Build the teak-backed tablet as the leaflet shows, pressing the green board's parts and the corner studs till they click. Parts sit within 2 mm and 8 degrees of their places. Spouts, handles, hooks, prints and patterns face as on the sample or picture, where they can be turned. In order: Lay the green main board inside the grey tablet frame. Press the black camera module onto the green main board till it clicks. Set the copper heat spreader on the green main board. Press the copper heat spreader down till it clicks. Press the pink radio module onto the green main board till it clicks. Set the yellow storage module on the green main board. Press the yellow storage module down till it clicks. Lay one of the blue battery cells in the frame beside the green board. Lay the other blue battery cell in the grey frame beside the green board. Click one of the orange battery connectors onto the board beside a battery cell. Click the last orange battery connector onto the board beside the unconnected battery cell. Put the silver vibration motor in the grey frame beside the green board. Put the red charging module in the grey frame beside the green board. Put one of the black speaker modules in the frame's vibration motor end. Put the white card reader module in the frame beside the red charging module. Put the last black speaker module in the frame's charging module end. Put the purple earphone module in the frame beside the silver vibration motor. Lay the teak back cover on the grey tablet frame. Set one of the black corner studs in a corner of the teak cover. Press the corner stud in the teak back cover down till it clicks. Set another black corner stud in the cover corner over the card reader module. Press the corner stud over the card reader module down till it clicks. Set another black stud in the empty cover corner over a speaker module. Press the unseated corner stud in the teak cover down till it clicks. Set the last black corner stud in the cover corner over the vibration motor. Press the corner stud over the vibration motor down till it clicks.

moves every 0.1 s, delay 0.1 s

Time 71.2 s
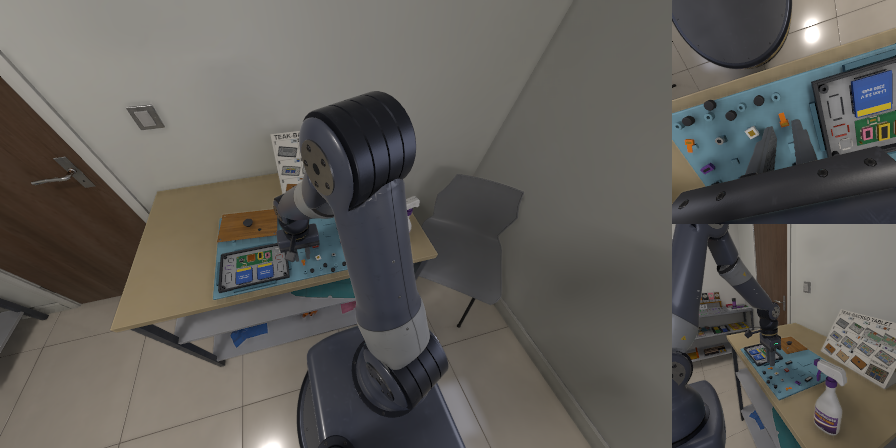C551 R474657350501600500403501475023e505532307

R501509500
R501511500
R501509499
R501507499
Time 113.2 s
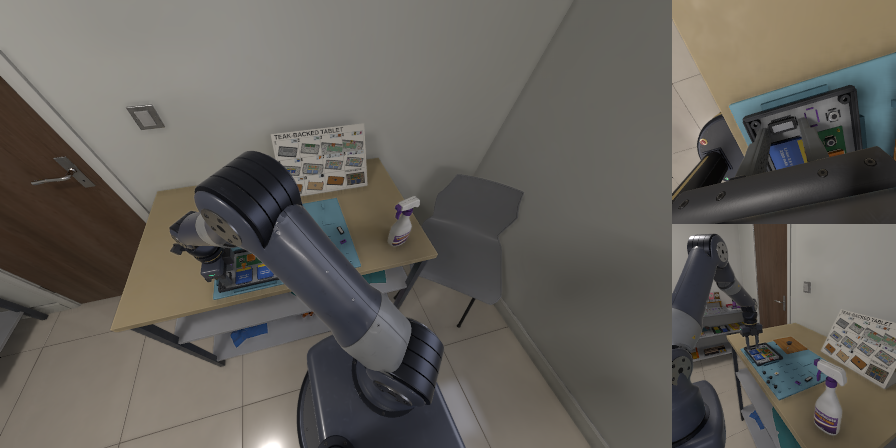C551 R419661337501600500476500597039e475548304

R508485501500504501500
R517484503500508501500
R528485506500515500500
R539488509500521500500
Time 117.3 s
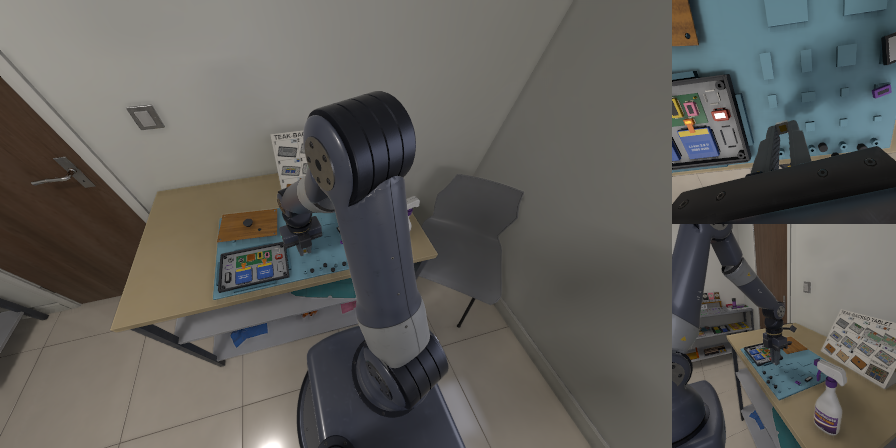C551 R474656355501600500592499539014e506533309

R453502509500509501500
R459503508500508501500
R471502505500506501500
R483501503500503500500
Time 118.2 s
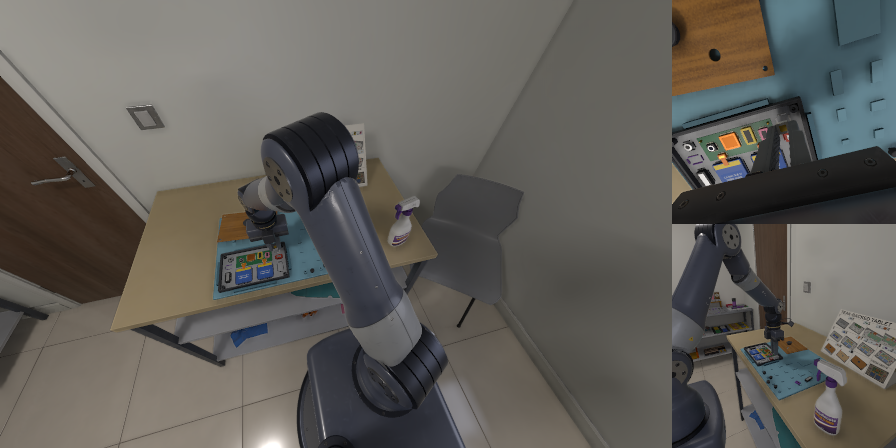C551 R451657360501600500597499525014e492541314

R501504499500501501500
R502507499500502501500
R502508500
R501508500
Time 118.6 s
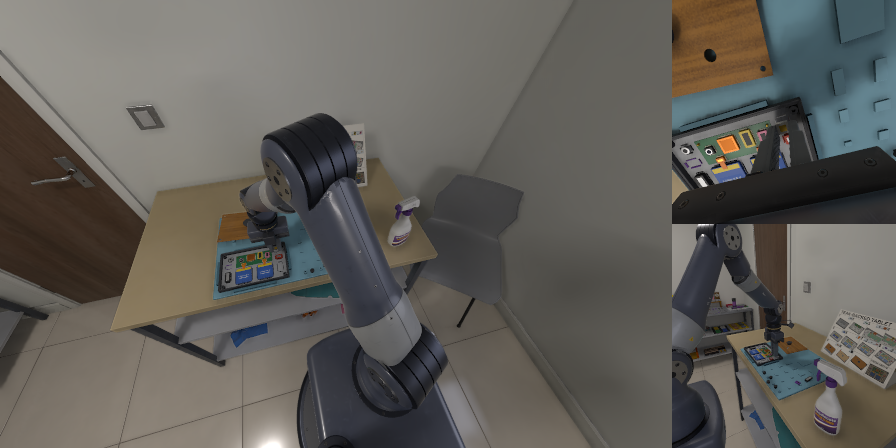C551 R452660360500600500597500523014e492541315

R501507499
R501505499
hold
hold
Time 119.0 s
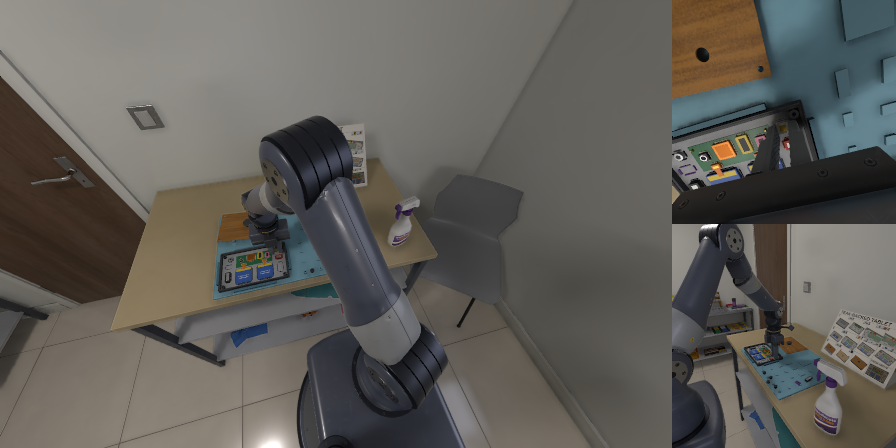C551 R451662360500600500597500524014e491543316

R501500500
hold
R501500500500501500510
R501500500500501500505
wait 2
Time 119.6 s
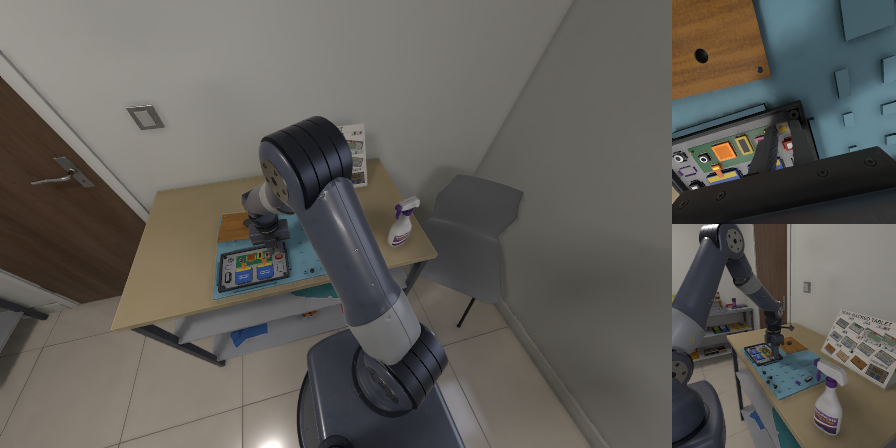C551 R452662360500600500597500523020e491543316

R501499499
R501494499
R502488500501500500523
R506484502501503500500
R512483504500508500500
R523484509499516500500
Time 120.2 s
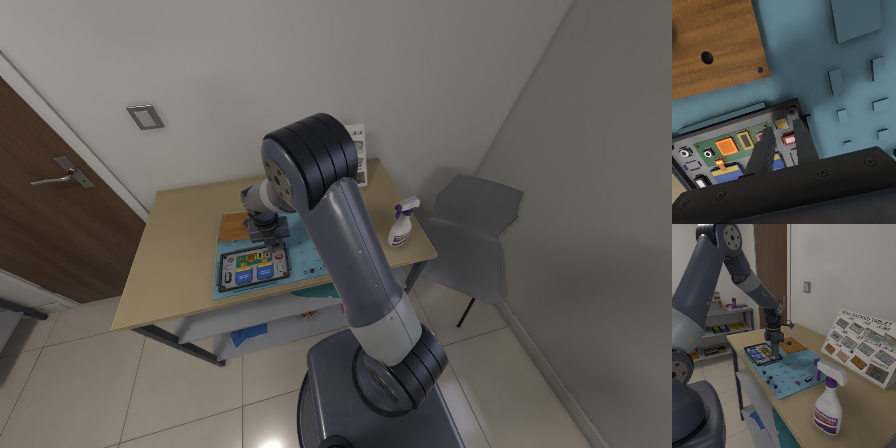C551 R452658360500600501598499521030e493541314

R533486513500524500500
R541491516500530500500
R546495519500534500500
R548499520500535500500
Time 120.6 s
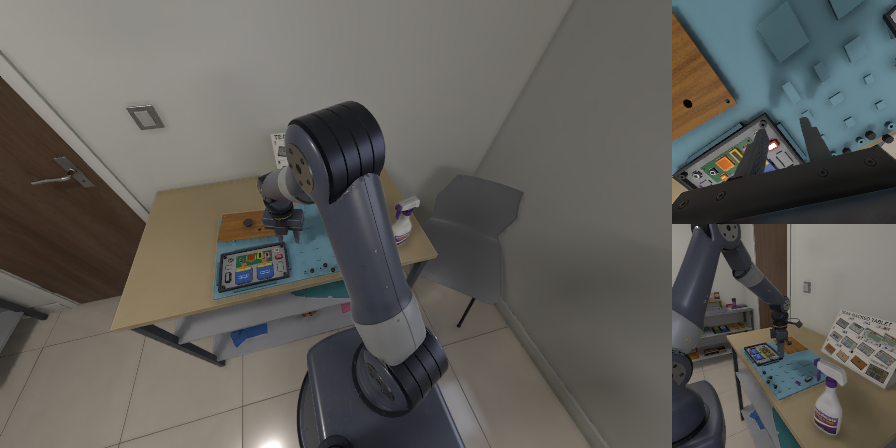C551 R465653365500600500599500488042e501537314

R549501520500535500500
R549503519500535500500
R548504519501535500500
R543505517501531499500
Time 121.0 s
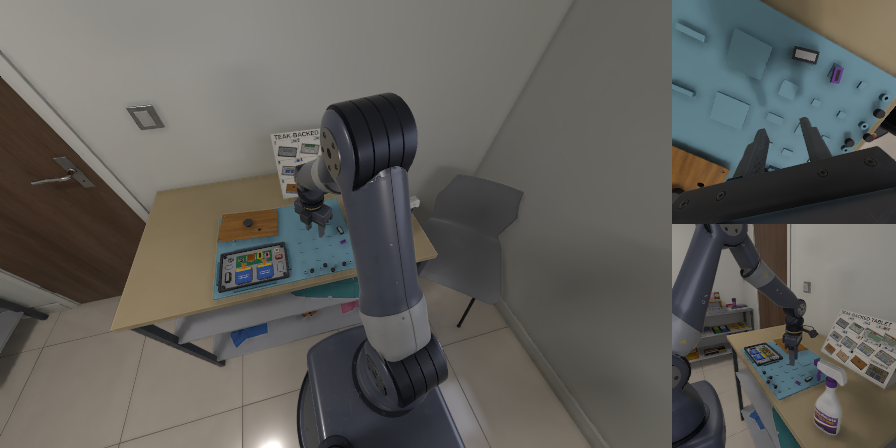C551 R486653374500600499579500439042e510536318

R537505514500526499500
R526503510500518500500
R516502506500512500500
R507501503
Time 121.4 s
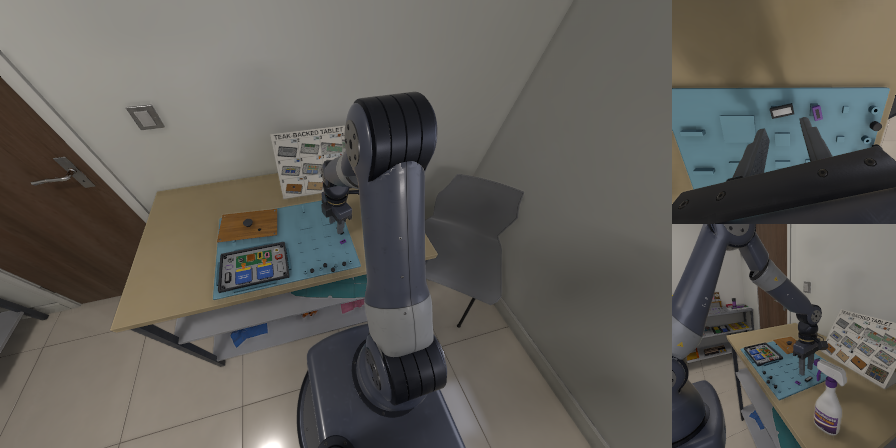C551 R502655380500600500550500413042e517537322

hold
hold
hold
R501499499
R501500499
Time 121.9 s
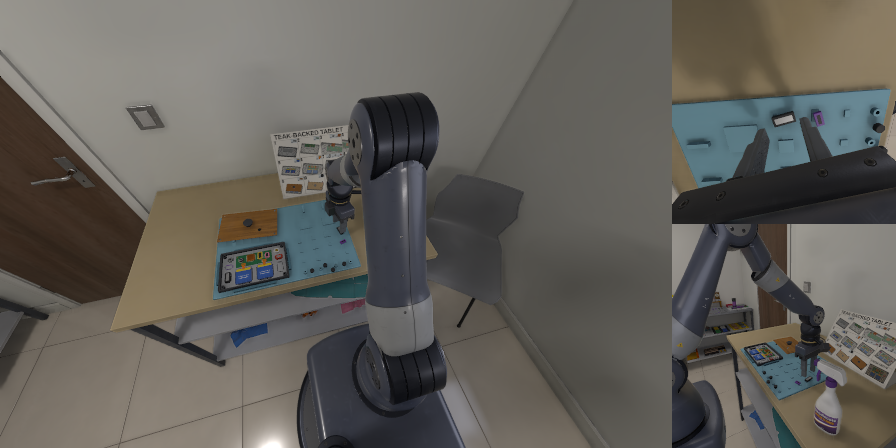C551 R504656381500600500545500411042e517537323

R500505499
R500510499
R501511499
R501510499
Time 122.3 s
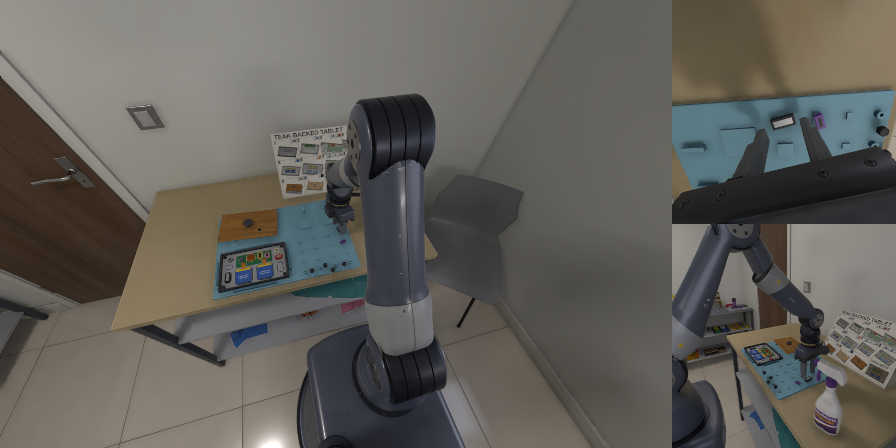C551 R504659381500600500545499411042e517538324

R500507499
R500505500
hold
hold
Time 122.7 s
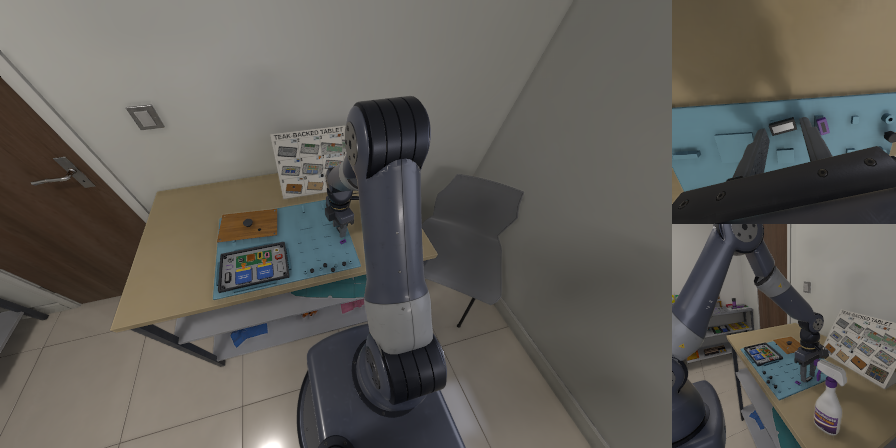C551 R504662381500600500545499411042e517540326

R501499499500500500484
hold
hold
hold
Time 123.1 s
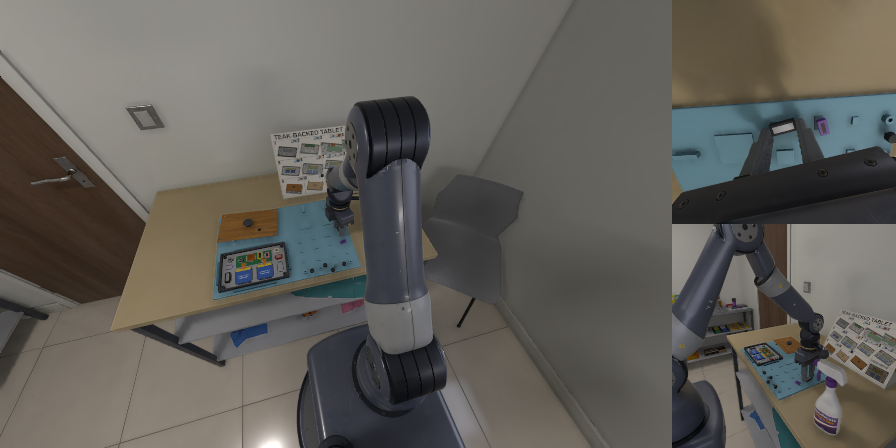C551 R504662381500600499545499411032e517540326

hold
R500494500501500500494
R499489499
R496489495500501500500
R490491491
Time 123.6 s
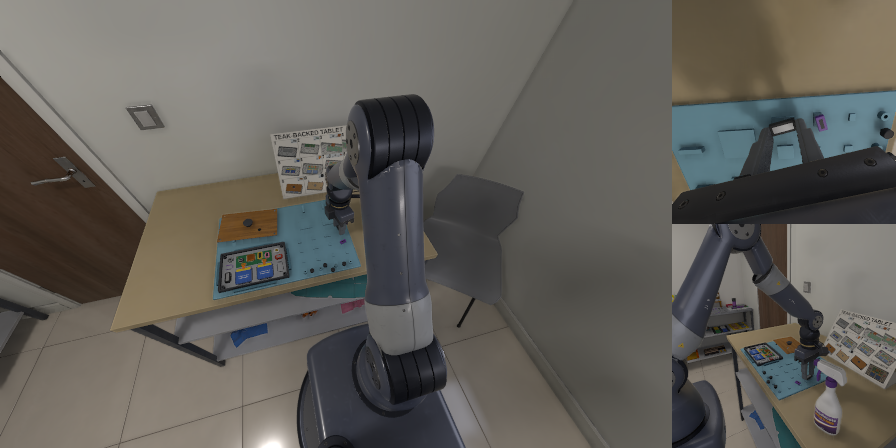C551 R503659381501600500545500411032e517539325

R480491485500503500500
R471492478500504500500
R463494472500505500500
R459497468499506501500
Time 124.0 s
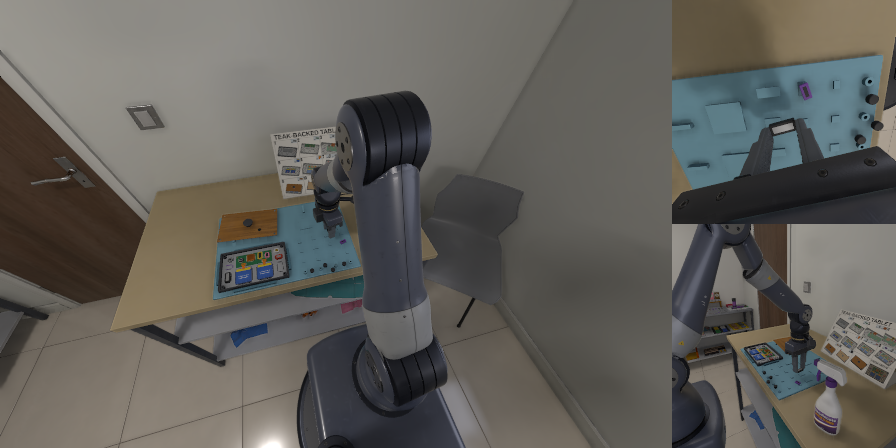C551 R491656372501600500540500408032e512535317

R456499467500506501500
R456501467500506501500
R456502467500506500500
R458502467499506500500
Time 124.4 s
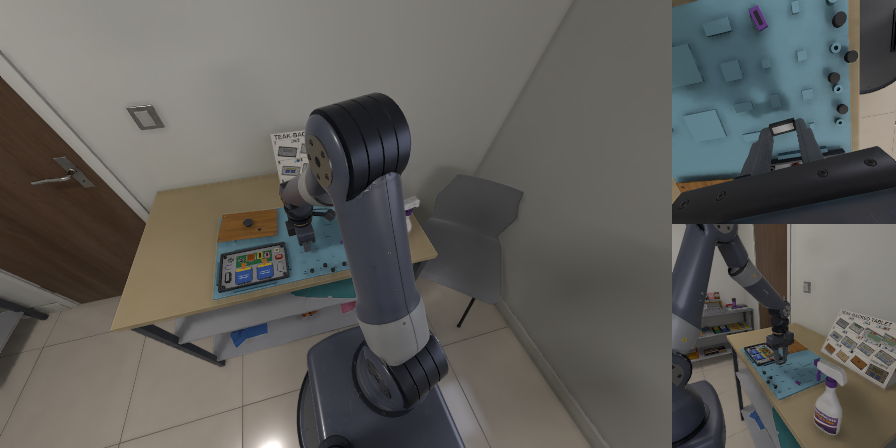C551 R474656359501600500532500405032e506534312

R462502470499505501500
R466502475500504501500
R477502482500503501500
R486501489
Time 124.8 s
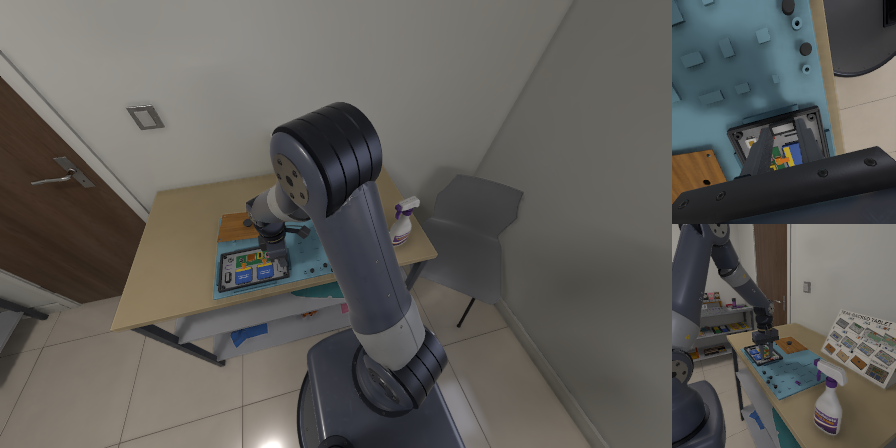C551 R458657347501600500526500403032e498535307

R494500495
hold
hold
hold
R502503500
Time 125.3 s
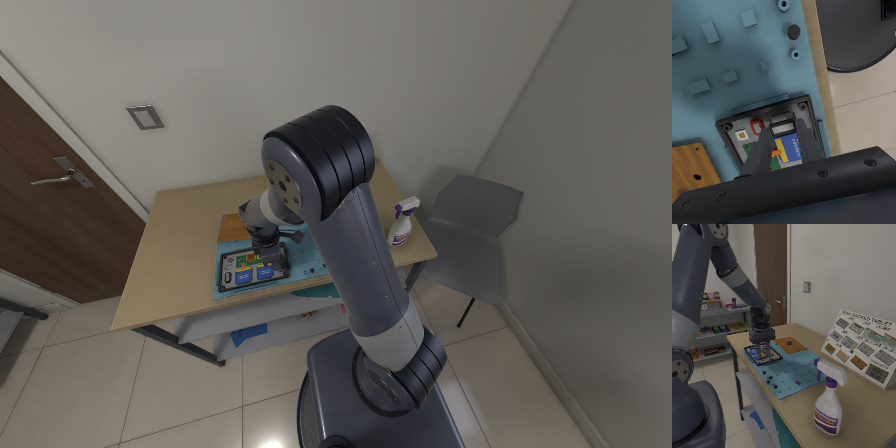C551 R455657346500600500525500403032e496535306

R502508500
R502509500
R501508500
R501507499
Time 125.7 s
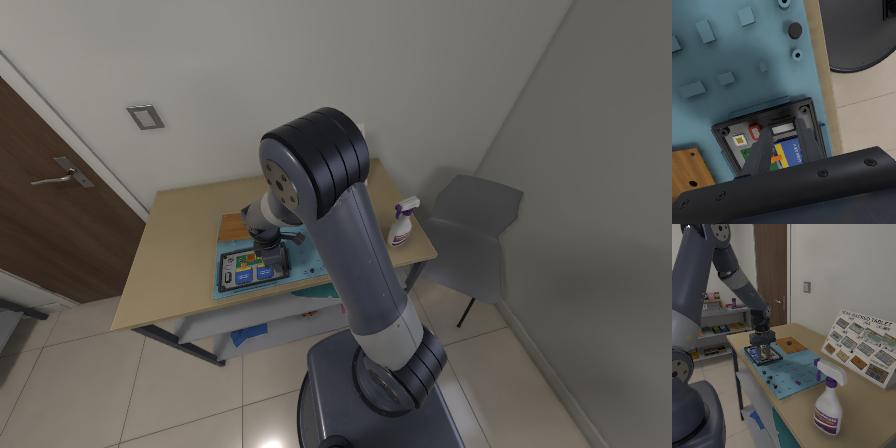C551 R456661346500600500525500403032e494537308

R501505499
R501502500
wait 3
R501500500500500500510
R501499500500500500507
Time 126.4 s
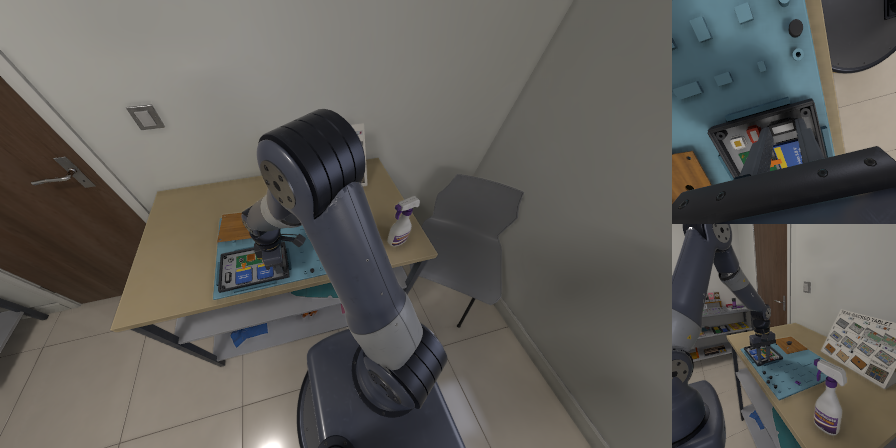C551 R455662346500600500525500403032e493537308

hold
hold
hold
R501494499
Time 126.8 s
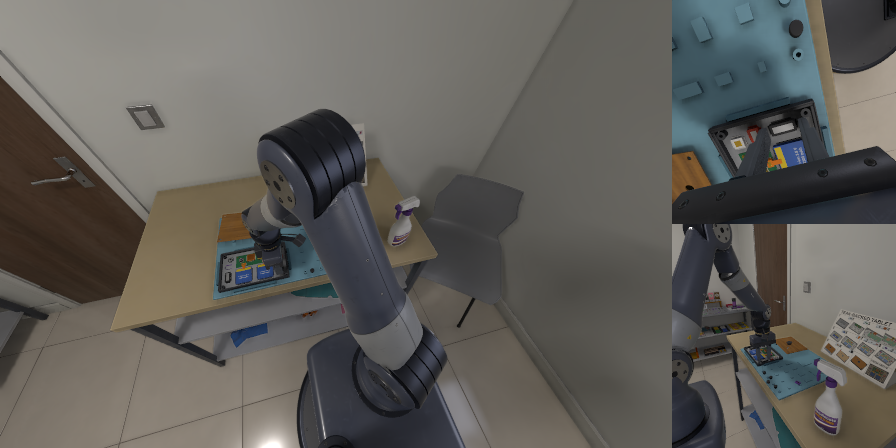C551 R456662346501600500525500403039e494537308

R502489500500500500483
R506485502
R512485505500499500500
R523485510500497500500
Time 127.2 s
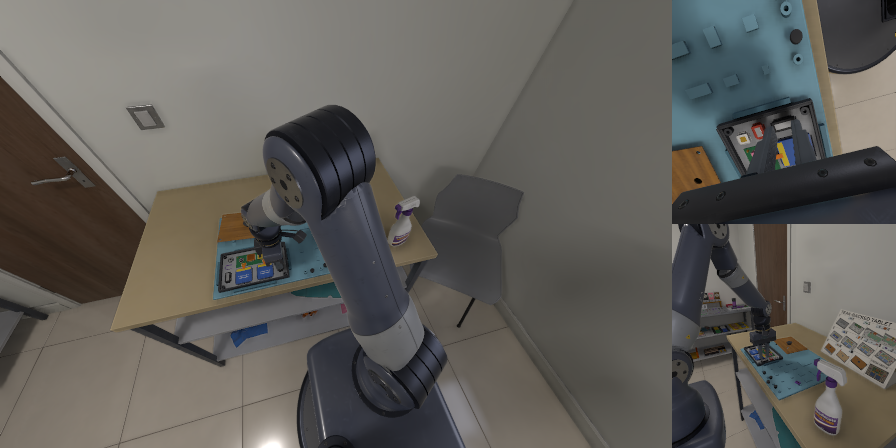C551 R457657346501600500525500403022e496535307

R532487514500495500500
R540491519500493500500
R546497521500493500500
R548500522500493500500
